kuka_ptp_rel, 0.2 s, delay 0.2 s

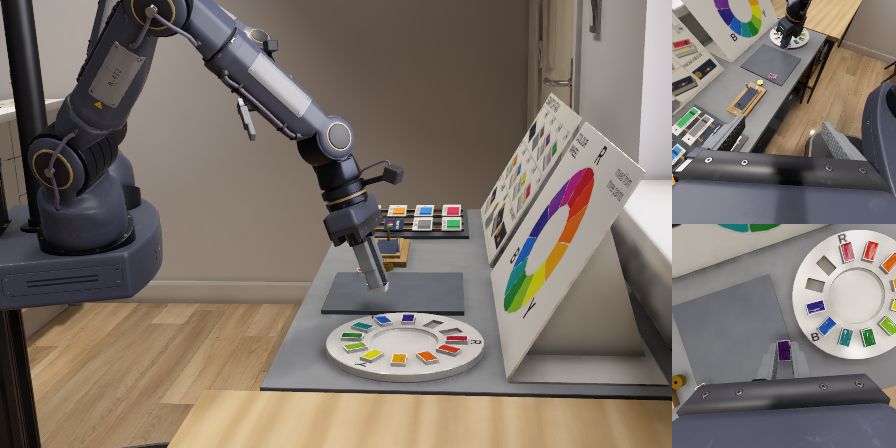R joints 28 34 11 101 120 -32 57, 510 -394 56, 29 -18 -94, -52 -85 0, 18. L joints -10 17 -5 112 39 47 75, 429 49 234, 13 -73 -68, -99 -13 -5, 110. Torso joints 462. Camera 234 -1562 453, 18 95 -25, 98 -19 -4

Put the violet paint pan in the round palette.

R: PTP_REL {A1 6.28, A2 1.22, A3 6.01, A4 -3.33, A5 4.34, A6 -1.63, A7 -15.50}
R: GRIP(0.0)
